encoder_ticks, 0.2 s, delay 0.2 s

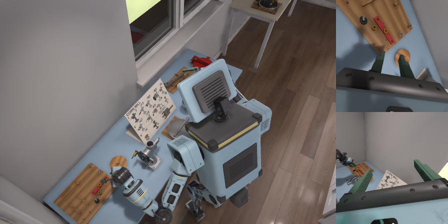R joints 98 16 -29 131 -120 75 10, 391 21 553, 46 89 -7, 82 -39 41, 110. L joints -16 40 72 125 -119 92 50, 256 635 182, 50 24 -83, 82 -43 37, 36. Torso joints 441. Base. Camera -404 634 1561, 52 -32 -80, -54 -84 -1
3161,2227,1721,3537,678,2903,2162,110,1867,2502,2871,3474,699,3096,2615,36,441,0,0,2048

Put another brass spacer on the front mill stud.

3161,2226,1721,3537,678,2903,2163,110,1829,2539,2739,3405,488,3004,2590,36,441,0,0,2048
